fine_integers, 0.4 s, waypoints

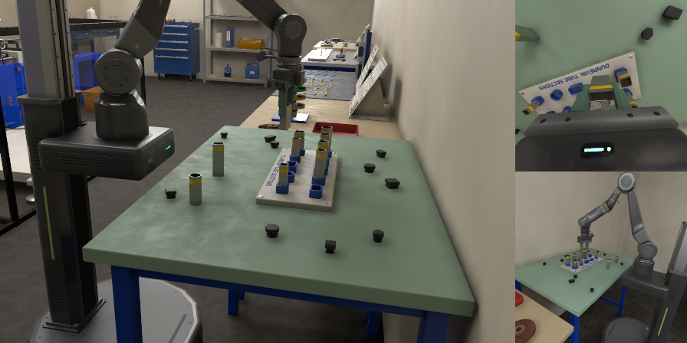R 512 100 158, 0 1 -100, 25 97 1, 40. Base. Camera 664 -1194 431, -16 93 -33, 98 18 3
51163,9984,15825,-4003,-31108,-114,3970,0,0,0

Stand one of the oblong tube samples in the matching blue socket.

54074,1332,14167,-1523,-31368,-18,2956,17,72,-2
